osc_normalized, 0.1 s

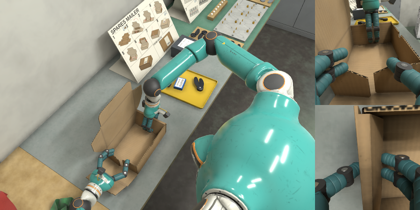R 441 -106 826, -1 5 -100, -5 100 5, 24, tips 0 -15 143, 12 26 146, -12 26 146. L 443 125 881, 8 -98 -16, -99 -6 -16, 54, tips 0 36 145, 12 -35 146, -12 -35 146. Base. Camera 35 472 1881, 33 -51 -79, -84 -54 -1

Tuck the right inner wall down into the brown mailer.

[-0.003, -0.002, -0.002, 0.066, 0.006, 0.001, 0.88, 0.000, 0.020, -0.002, 0.000, -0.021, -0.005, 0.000, -0.020, 0.000, 0.000, 0.000, 0.000, 0.000, 0.000, 0.000, 0.02, 0.000, 0.000, 0.000, 0.000, 0.000, 0.000, 0.000, 0.000, 0.000, 0.000, 0.000, 0.000]
